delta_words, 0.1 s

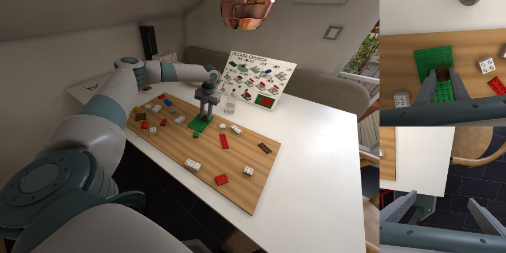R 470 245 11, 0 100 0, 78 0 -62, 128. L 90 537 643, 0 100 0, 84 0 -54, 31. Base. Head 38 43. Camera 576, 0 69 73, 100 0 0

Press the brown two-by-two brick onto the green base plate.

R near 1 tipaway 0 L up 4 close 10
